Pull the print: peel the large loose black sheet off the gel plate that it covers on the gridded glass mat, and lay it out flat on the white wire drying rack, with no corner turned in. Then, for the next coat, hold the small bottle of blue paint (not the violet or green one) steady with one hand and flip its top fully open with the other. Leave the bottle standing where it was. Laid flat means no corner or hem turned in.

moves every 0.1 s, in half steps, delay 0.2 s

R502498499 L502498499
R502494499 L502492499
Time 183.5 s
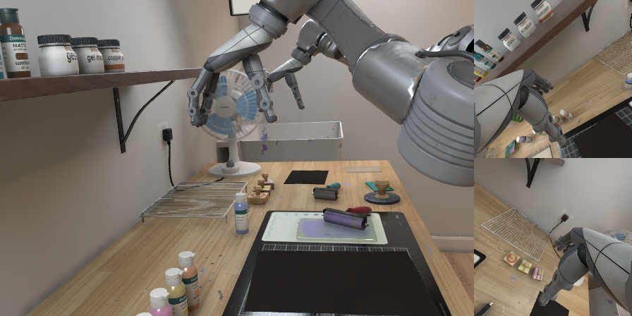C512 R531534574500600500402500522104t509490633i525612635m507613635r489613631e623513619 L496522427500600500597500478103t509510633i525388635m506387635r489387631e553518352

R502480500e496484499 L502480500e497484503
R502464500e496468499 L502464500e497468503
R504450499e494460499 L504452499e497458503
R504450499e494460499 L504450499e497458503
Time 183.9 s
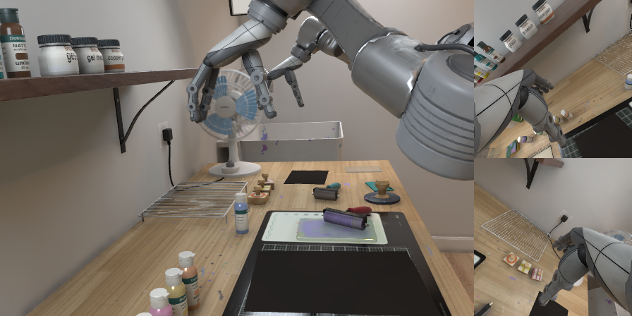C512 R531531574500600500402500522104t509490633i525612635m507613635r489613631e623512619 L496519427500600500598500478103t509510633i525388635m506387635r489387631e553517353

R502454499e494460499 L502454499e497458503
R500462498e496464499 L500462500e497464503
R500462500e496466499 L502464500e497466503
R502464500e496468499 L502464499e500468502
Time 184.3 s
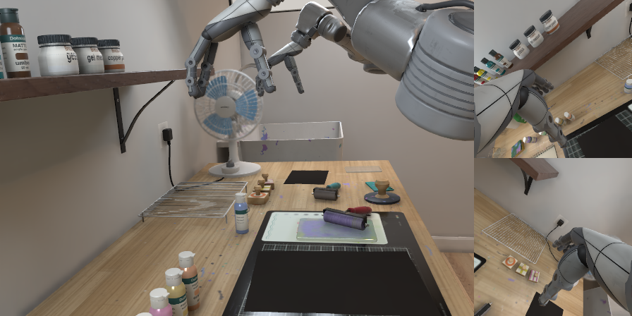C512 R531521574500600500402500522104t509490633i525612635m507613635r489613631e623502619 L496509427500600500598500478103t509510633i525388635m506387635r489387631e553507353

R504468499e499470498 L502468499e501470502
R504480499e499478498 L504480499e502478500
hold
hold
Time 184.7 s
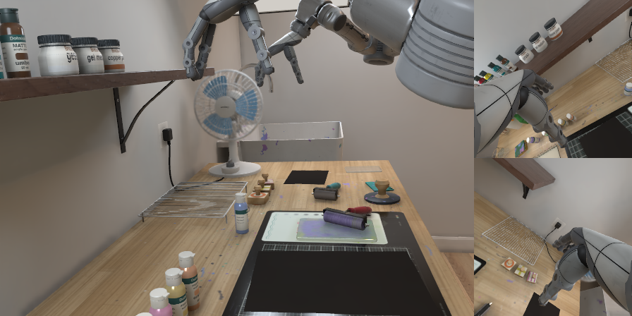C512 R531514574500600500402500522104t509490633i525612635m507613635r489613631e623495619 L496502427500600500598500478103t509510633i525388635m506387635r489387631e553500353

L500498500
hold
hold
R500498498
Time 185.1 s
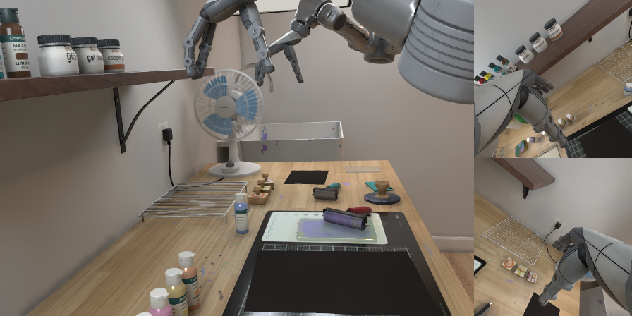C512 R531514574500600500402500522104t509490633i525612635m507613635r489613631e623494619 L496503427500600500598500478103t509510633i525388635m506387635r489387631e553499352

R490504491499498504500
R472514479496494509500e483514492
R453524466492490517500e480522489
R436532452489486522500e471534483
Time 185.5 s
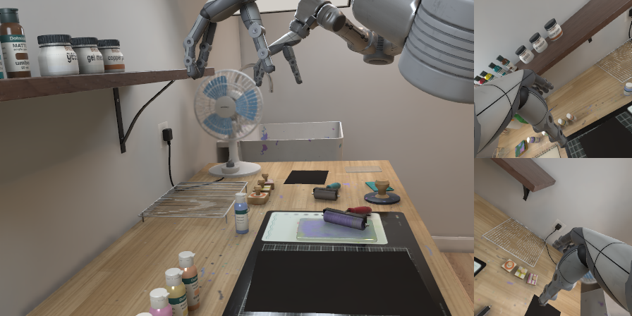C512 R529515573498600499402498521104t509490633i525612635m507613635r489613631e623494619 L496502427500600500598500478103t509510633i525388635m506387635r489387631e553498352

R425542437488482526500e464542477
R421550417487476530500e461548472
R424554397487468536500e462556468
R433560375489462538500e458562461
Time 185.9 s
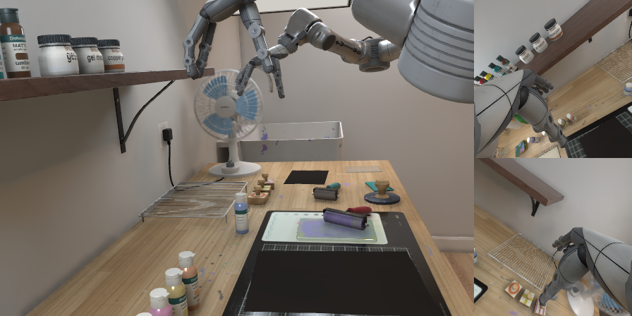C512 R513523561483598490402484510104t509490633i525612635m506613635r489613631e617500616 L496502427500600500598500478103t509510633i525388635m506387635r489387631e553498352

R453566355489454538500e457564455
R478572336489446536500e460564451
R510578321492438535500e462564446
R543580315492434533500e464562444
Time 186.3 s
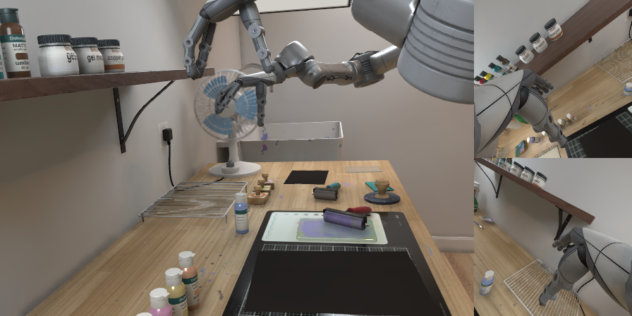C512 R498537532464590475410459482104t509490633i525612635m506613635r489613631e608512608 L496502427500600500598500478103t509510633i525388635m506387635r489387631e553498352

R573582316493430529500e467558443
R601584329494428523500e470552444
R618580350494430517500
R625576376497434512500
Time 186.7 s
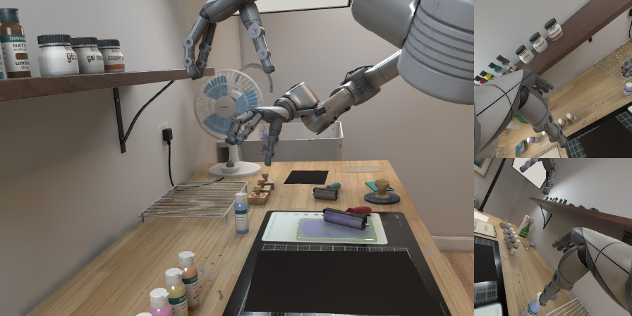C512 R508554491463580453441441446104t509490633i525612635m506613635r489613631e599524597 L496502427500600500598500478103t509510633i525388635m506387635r489387631e553498352

R620566403498442508500e477524458
R606552429499450504500e484520465
R583540454500462502500e488514474
R553524476500476500500
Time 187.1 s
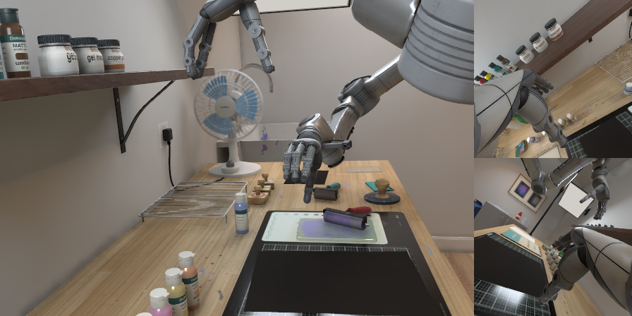C512 R534569465480577439476436427104t509490633i525612635m506613635r489613631e595532587 L496502427500600500598500478103t509510633i525388635m506387635r489387631e553498352

R525510492
hold
R504498501
hold
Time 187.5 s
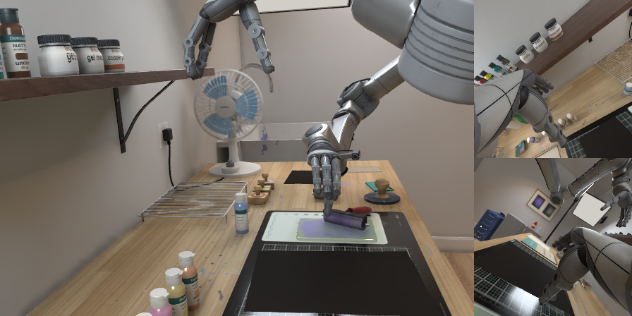C512 R543574460489577437487436424104t509490633i525612635m506613635r489613631e593534583 L496502427500600500598500478103t509510633i525388635m506387635r489387631e553498352

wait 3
R503496503
hold
R504498501
hold
hold
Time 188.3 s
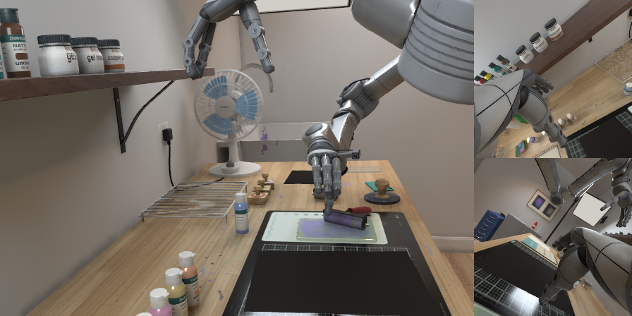C512 R543574460489577437487436424104t509490633i525612635m506613635r489613631e593534583 L496502427500600500598500478103t509510633i525388635m506387635r489387631e553498352

Rt500502501i500497501m500497500r500497500 L505508503500506500500
Rt501506501i500494501m500494500r500494500 L509520506500512500500
Rt501509500i500491500m500491500r500491500 L513538507498522500500
Rt502510500i500490499m500490500r500490500 L516552510498530500500
Rt502510500i500491499m500489500r500490500 L518560512500536500500
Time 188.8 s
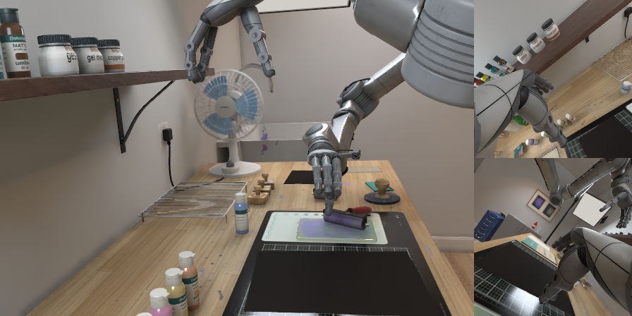C512 R544574460489577437487436424100t509493634i525609636m506610635r489610631e593534583 L496505427500600500596500474103t509510633i525388635m506387635r489387631e554500352

Rt502510500i500491500m500489500r500490500 L517564514500538500500
Rt502510500i500490500m500489500r500489500 L517566514500536500500
Rt502510500i500490500m500489500r500489500 L520566513500536498500
Rt502511500i500489500m500489500r500489500 L520566513499538498500
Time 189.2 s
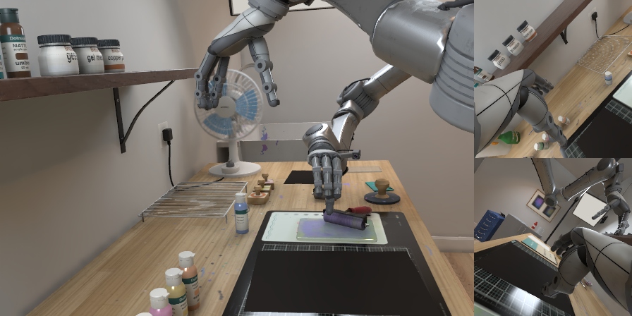C512 R544574460489577437487436424071t512507634i525594635m506594635r489595631e593534583 L500520430500600498585499447103t509510633i525388635m506387635r489387631e561509348

Rt500504500i500497500m500499500r500494500 L518564512498538500500
Rt501512498i500493499m500497499r500496500 L518564512500536500500
Rt500499500i500498500m500498500 L519566515500536500500
Rt500501500 L519566515498538500500
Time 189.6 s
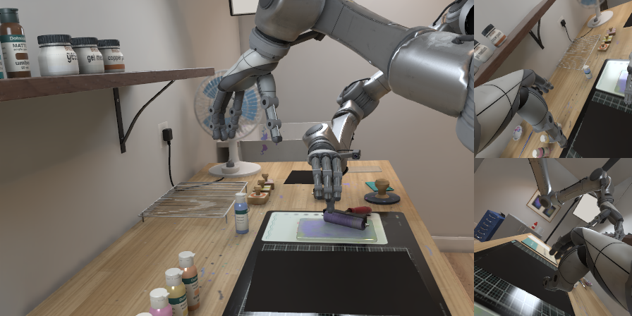C512 R544574460489577437487436424050t513518634i525584635m506584635r489584631e593534583 L503533432501600497568498427103t509510633i525388635m506387635r489387631e565514346

Rt500506500i500496500m500498500 L517564514498538500500
Rt500500501i500500501 L518564512500536498500
Ri500501500 L518564512500536498500
L520564513498538500500
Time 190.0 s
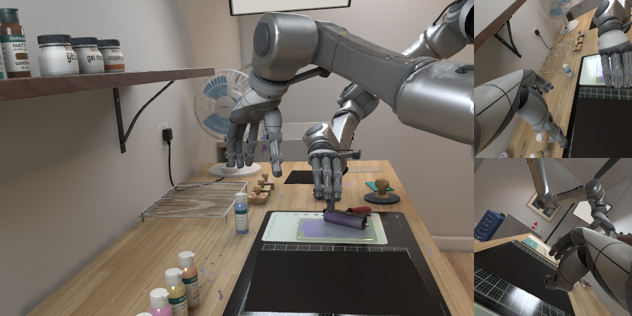C512 R544574460489577437487436424041t514524633i525580635m506582635r489582631e593534583 L507549435500600496542496409103t509510633i525388635m506387635r489387631e568520347

L519564515498538500500
L517564514500536500500
L517564514500536500500
L520564513498536500500
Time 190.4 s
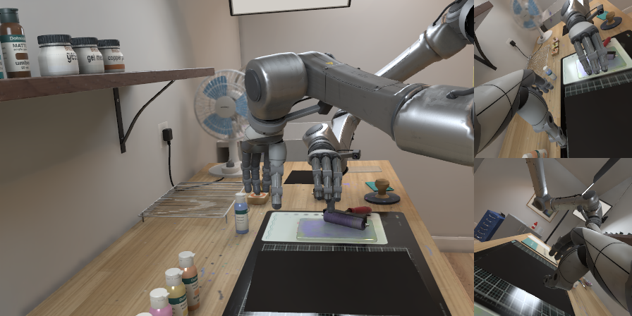C512 R544574460489577437487436424045t514520634i525582635m506581635r489582631e593534583 L510564438500600495514495401103t509510633i525388635m506387635r489387631e568525350

L521562515498534500500
L530560522498526500500
L539556528500516500500
L537542527
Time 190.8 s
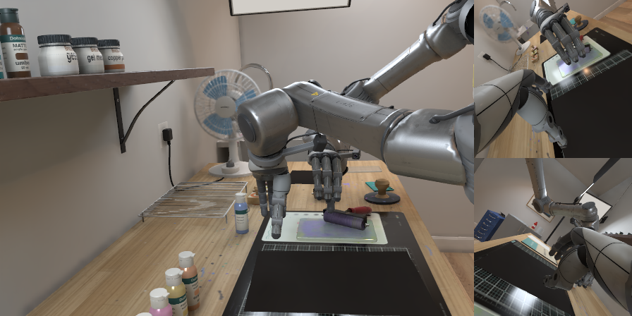C512 R544574460489577437487436424045t514520634i525582635m506581635r489582631e593534583 L514577440499600495490495401103t509510633i525388635m506387635r489387631e567528353

L530528522
L518514511
L507502504
hold
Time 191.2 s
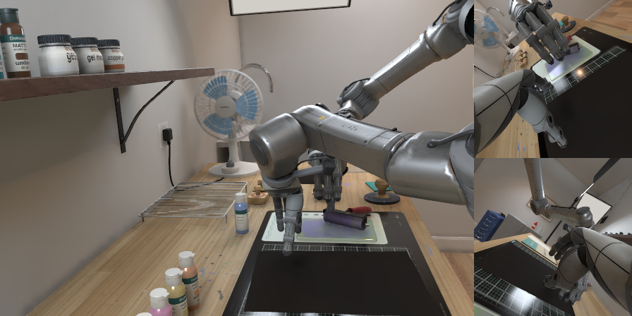C512 R544574460489577437487436424045t514520634i525582635m506581635r489582631e593534583 L521587446499600495483495402103t509510633i525388635m506387635r489387631e569534356

hold
hold
L502498500
hold
L504496501
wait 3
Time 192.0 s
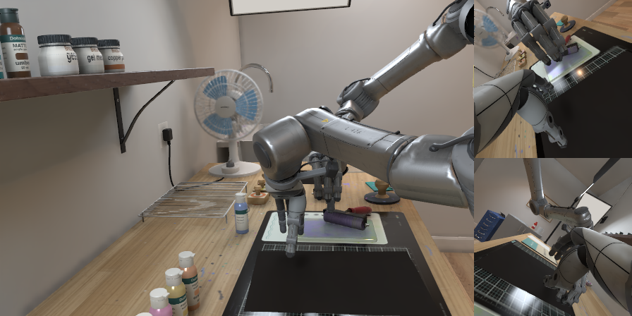C512 R544574460489577437487436424045t514520634i525582635m506581635r489582631e593534583 L522588446499600495483495402103t509510633i525388635m506387635r489387631e569535356

R501500502 L502508500
R501504502 L502518500498500500500
R502508500 L501530502
R502512500 L501536504
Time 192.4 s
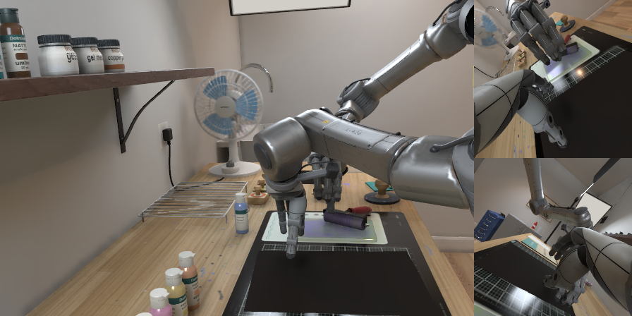C512 R543574460489577437487436424045t514520634i525582635m506581635r489582631e593534583 L522589446499600495483495402103t509510633i525388635m506387635r489387631e569535356

R502514500 L501534502
R501516502500500502500 L502524500
R501516502 L502514500
R503516503 L502506500
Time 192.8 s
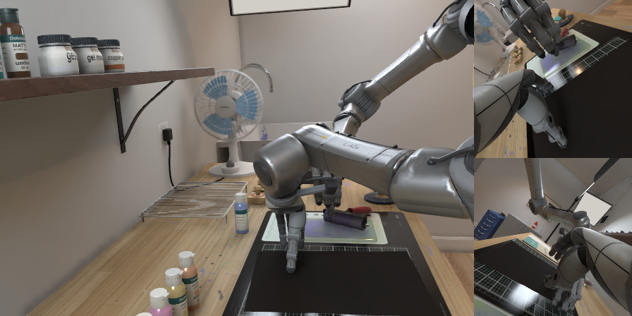C512 R543577460489577437487436424045t514520634i525582635m506581635r489582631e594536582 L521597446499600494483494402103t509510633i525388635m506387635r489387631e570538358

R502516500500498500500
R500514500 L502504500
R500510500
R501506502
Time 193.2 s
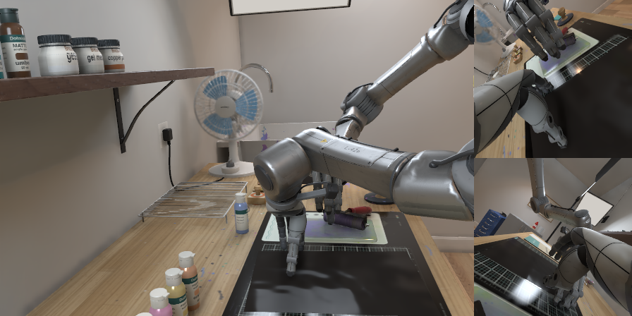C512 R543581460489577437488436424045t514520635i525582635m506581635r489582631e596538581 L521597446499600495483495402103t509510633i525388635m507388635r489387631e571539358

hold
hold
Lm499499501
hold
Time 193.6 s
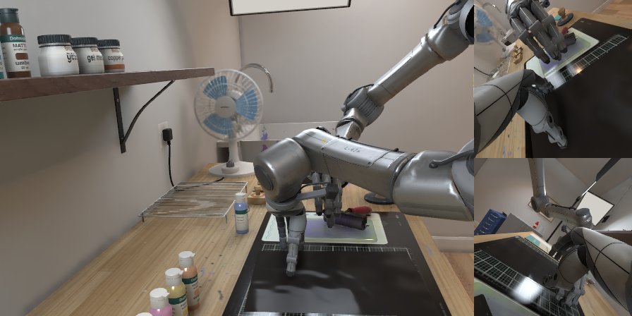C512 R543582461489577437488436424045t514520634i525582635m506581635r489582631e596539581 L521597446499600495483495402103t509511633i525388635m507388635r489387631e571539358

Lt500498501i500502501m500502501r500502500
R502500499 L502504499t500497501i500501500m500501500r500505500
R500504498 L501504494t500492502i500504501m500503500r500506500
R501506496 L501504494496500499500t500485503i500505501m500505500
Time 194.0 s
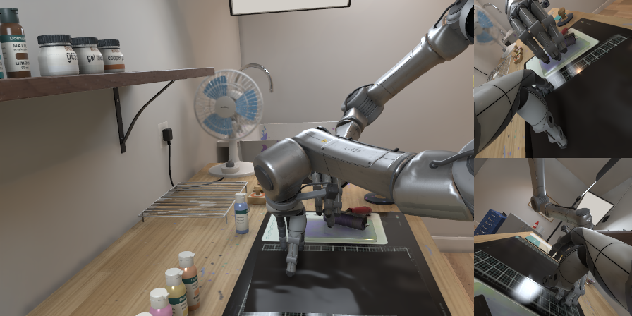C512 R543582461489577437488436424045t514520635i525582635m506581635r489582631e596539581 L521597446499600495483495402103t509510633i525389635m507388635r489388631e571539358

R500508492 Lt500482503i500505501m500507501
R500510490 Lt500487503r500502500
R500512492 L504504501500500500500t500491502i500499500r500502500
R500512492 L504502501504500499500t499496501i500495499m500501501r500502500
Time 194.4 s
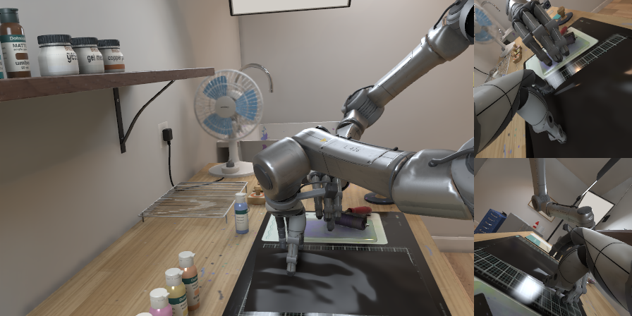C512 R543585459489577437488436424045t514520634i525582635m506581635r489582631e596541579 L521597445499600494483494402092t510504635i524399638m507391635r489393631e570538358

R500512492 L502500499511500498500t499497501e511510498
R500512492 L503498497515500497500t499495501
R500512490 L503496497517500496500t499494501i500501500m500501499
R500510490 L503494497517500496500t499492501i500502500
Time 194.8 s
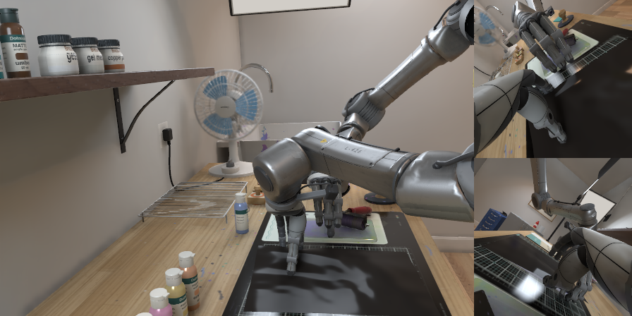C512 R543587457489577437488436424045t514520634i525582635m506581635r489582631e596542577 L521597445499600498483498401094t510504635i525394637m507393636r489395631e572539358

R502510492 L503494497517500496500t499491502i500503501m500502500
R501508496 Lt500491501i500502500r500502500
R502504499 Lt500495501i500501500
R502500500 Lt499498500i500499499m500499500
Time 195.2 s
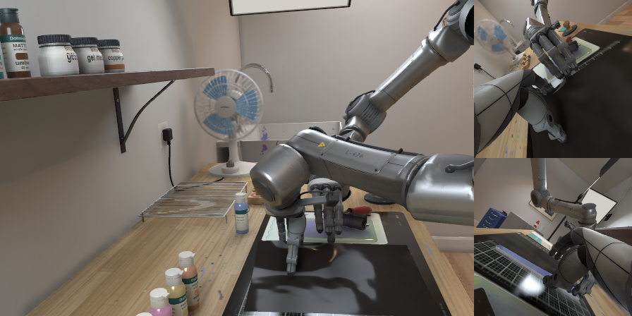C512 R542590455489577437488436424045t514520634i525582635m506581635r489582631e596545574 L521595445501600509483509402091t510503635i525396637m507395636r489395631e574539355

Lt499499500i500498499
Lt500499500i500498500
Lt500499500i500498500m500499500
Lt499500500
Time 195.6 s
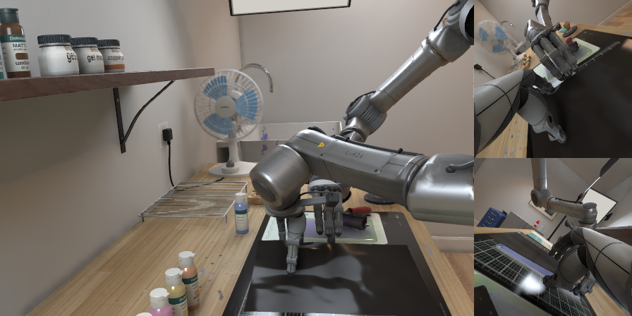C512 R542590455489577437488436424045t514520634i525582635m506581635r489582631e596545574 L521595445501600509483509402094t510504634i525394636m507394636r489396631e574539355

hold
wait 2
L502498499509500498500t500501499
L503496497515500497500
L501496494517500498500
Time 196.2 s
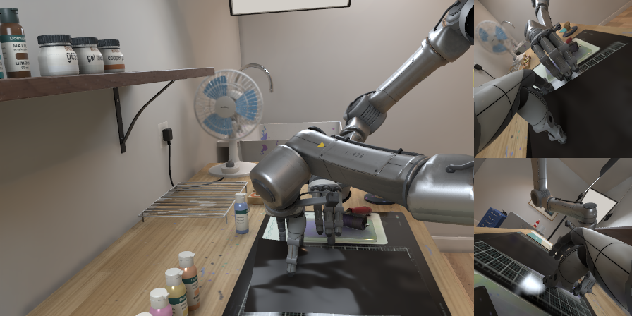C512 R542590455489577437488436424045t514520634i525582635m506581635r489582631e596545574 L521595445502600509483509402096t509505634i525392636m507393636r489397631e574539355

L501494494519500496500
L501494494519500496500r500501500
L501496496517500496500t500499500
L502496499515500497500
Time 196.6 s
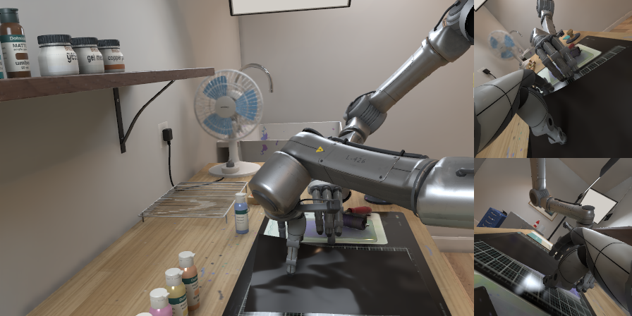C512 R542590455489577437488436424045t514520634i525582635m506581635r489582631e596545574 L521593445503598520483521404097t509506633i525392636m507393636r489397631e577540354

L502498499513500497500
L502500499
Lt500501500i500498499m500497499r500492500
hold
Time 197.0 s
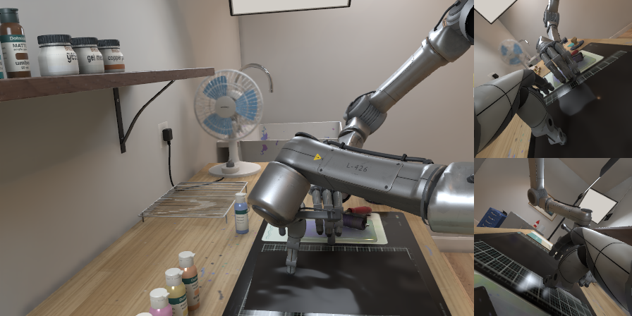C512 R542590455489577437488436424045t514520635i525582635m506581635r489582631e596545574 L521592444505595530484530406097t509507633i525392636m507393636r489397631e579541353

Lm500498500
Lt500502500i500499500r500499500
hold
L503504503500500500500
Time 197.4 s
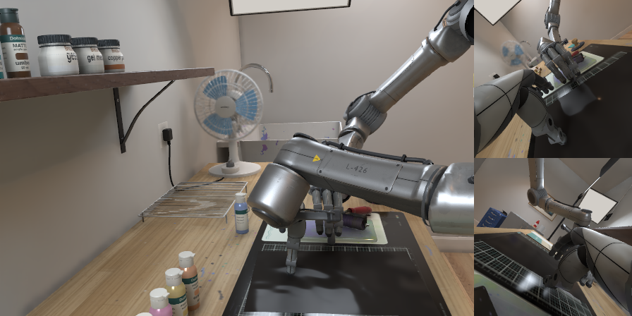C512 R542590455489577437488436424045t514520634i525582635m506581635r489582631e596545574 L521592444505595531484531406100t509507633i525391635m507390635r489390631e579541353

L504508507489500502500t499505499i500498500m500497500r500497500
L505514512479500503500t500504499i500499500m500499500r500499500
L505516514472500504500t499505498i500498500m500498500r500498500
L503516511472500504500
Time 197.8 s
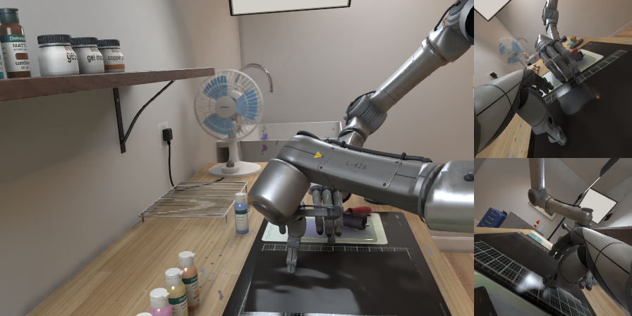C512 R542590455489577437488436424045t514520634i525582635m506581635r489582631e596545574 L521593445504598522484522404103t509508634i525388635m507389636r489388631e577540354

L502516507472500504500
L503514505474500504500t500502499m500499500
L503510503480500506500t500499500
L503508503487500503500t501495502i500499500m500501500r500502500
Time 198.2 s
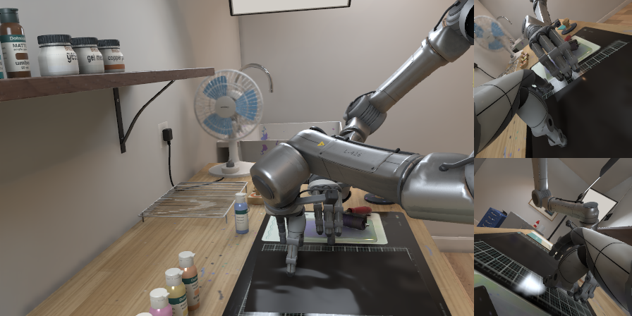C512 R542590455489577437488436424045t514520634i525582635m506581635r489582631e596545574 L521596446501600503483503401103t509509633i525390635m507388636r489387631e573539356

L503504497494500501500i500503500m500505500r500505500
L502502492496500501500
L502504492i500499500m500501501r500504500
Lt500493501i500501501m500502501r500503500
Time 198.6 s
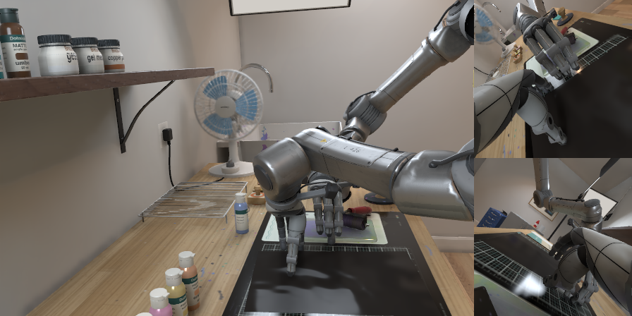C512 R542590455489577437488436424045t514520634i525582635m506581635r489582631e596545574 L521597445499600494483493402098t509505634i525392636m507389635r489391631e571538358

L503504497500500498500t500488501i500505502m500504501
L502504499502500499500t500483501i500509502m500507501
L502500499507500498500t500480501i500509502
L504496499513500497500t500482501
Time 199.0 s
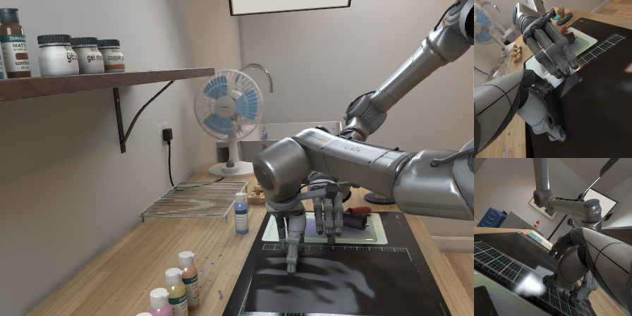C512 R542590455489577437488436424045t514520635i525582635m506581635r489582631e596545574 L521597445499600494483494402094t510502634i525393637m507389635r489394631e571538358

L504494499521500497500t500486501m500502500r500502500
L502492499526500496500t499497500i500498499m500499500
R502498500 L503492497526500494500t499504499i500494498m500497499r500502500
L503494497526500494500
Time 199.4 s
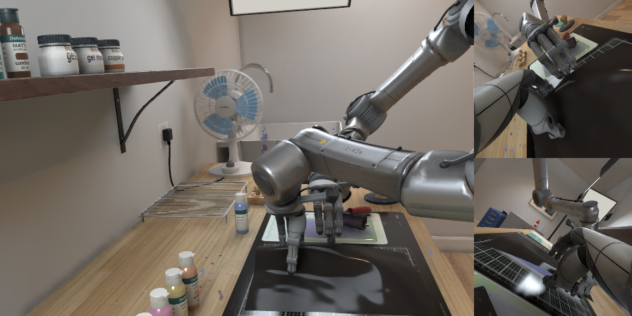C512 R542590455489577437488436424045t514520634i525582635m506581635r489582631e596545574 L521596444500600504483504402083t511497635i525399638m507395636r489395631e573538356

L501494496524500495500
L501496496521500497500r500501500
L502498499515498497500
Lr500501500
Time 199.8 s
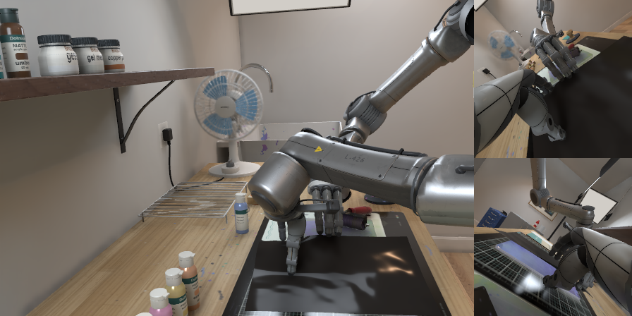C512 R542590455489577437488436424045t514520634i525582635m506581635r489582631e596545574 L521593444504598520483520404092t510500634i525392636m507392635r489396631e576539353

L502502500504500499500
Lt499505499m500502500r500496500
hold
Lt499506499m500501500
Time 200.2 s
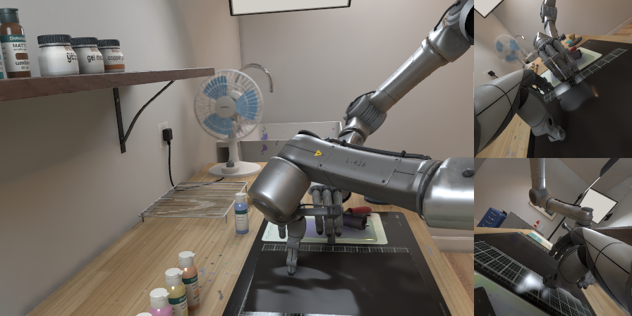C512 R542590455489577437488436424045t514520634i525582635m506581635r489582631e596545573 L521593444504597524484524404092t510500634i525393636m507392635r489397631e578539353

L503504503500500500500t499508499m500499500r500498500
L504504509489500502500t498512498i500496499m500496500r500495500
L506504516477500503500t498514497i500495499m500494500r500494500
L508504516472500504500t498512496
